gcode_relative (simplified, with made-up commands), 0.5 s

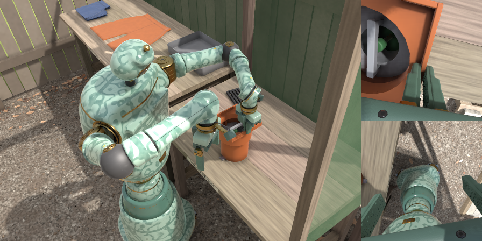R 442 -131 436, 0 0 -100, 0 -100 0, 110. L 455 237 212, -2 1 -100, 87 -50 -2, 6. Base. Camera 766 -787 1250, -40 63 -67, 89 45 -10

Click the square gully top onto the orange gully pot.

T2 G91 G1 X-0.2 Y0.2 Z-1.0 A-0.2 B-0.3 C0.1 S18.0
